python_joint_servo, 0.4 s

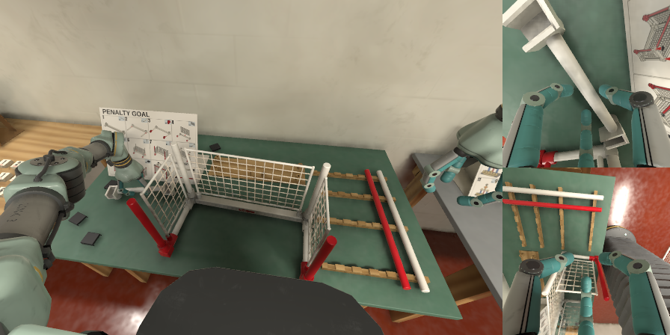R joints 104 63 -81 115 -125 135 30, 406 -330 400, -1 0 -100, -90 43 1, 44, tips 0 -30 146, 26 15 146, -26 15 147. L joints 69 42 -98 30 -100 78 -23, 556 527 49, 0 -1 -100, 97 22 0, 46, tips 0 31 147, 27 -15 147, -27 -16 147. Torso joints 409. Base. Head 8 46. Camera 106 11 715, 68 10 -72, 14 -99 0
right.servo_j([1.806, 1.105, -1.413, 2.012, -2.183, 2.354, 0.518])
right.gripper.move(0.044)
right.move_thumb(0.000, -0.030, 0.146)
right.move_index(0.026, 0.015, 0.146)
right.move_middle(-0.026, 0.015, 0.147)
left.servo_j([1.208, 0.736, -1.709, 0.526, -1.746, 1.355, -0.393])
left.gripper.move(0.046)
left.move_thumb(0.000, 0.031, 0.147)
left.move_index(0.027, -0.015, 0.147)
left.move_middle(-0.027, -0.016, 0.147)
torso.move(0.409)
base.move(0.000, 0.000, 0.000)
head.move(0.138, 0.803)

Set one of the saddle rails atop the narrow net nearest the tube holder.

right.servo_j([1.807, 1.106, -1.413, 2.013, -2.183, 2.355, 0.518])
right.gripper.move(0.043)
left.servo_j([1.191, 0.711, -1.700, 0.473, -1.734, 1.347, -0.420])
